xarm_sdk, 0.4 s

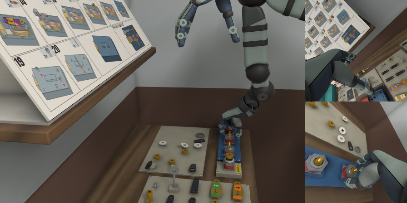R 378 -350 844, -1 0 -100, 78 -63 -1, 24, tips 13 14 104, 12 65 105, 6 36 62, -9 34 56. L 487 22 1233, 0 0 -100, -100 0 0, 81, tips 13 10 103, 18 -89 104, 3 -89 105, -11 -90 102. Base. Camera 536 585 1320, 10 -93 -34, -99 -9 -6
right.set_servo_cartesian([378.5, -349.9, 843.7, -179.6, 0.2, 50.8])
right.set_gripper_position(250)
right.move_thumb(12.8, 14.4, 104.3)
right.move_index(12.5, 65.1, 105.0)
right.move_middle(5.5, 36.3, 62.1)
right.move_ring(-8.7, 33.8, 55.6)
left.set_servo_cartesian([487.4, 21.5, 1232.9, 179.9, 0.1, -90.0])
left.set_gripper_position(850)
left.move_thumb(12.6, 10.3, 103.3)
left.move_index(17.7, -89.0, 104.3)
left.move_middle(3.3, -89.5, 105.3)
left.move_ring(-10.6, -90.1, 102.1)
base.move(0.0, 0.0, 0.0)

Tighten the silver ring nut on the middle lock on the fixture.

right.set_servo_cartesian([378.9, -350.4, 843.7, -179.5, 0.2, 76.8])
right.set_gripper_position(249)
right.move_thumb(12.6, 14.9, 104.3)
right.move_index(12.6, 65.0, 105.0)
right.move_middle(5.5, 36.3, 62.2)
right.move_ring(-8.7, 33.8, 55.7)
left.set_servo_cartesian([487.0, 20.5, 1233.2, 179.8, 0.1, -90.0])
base.move(0.2, -0.1, 0.0)
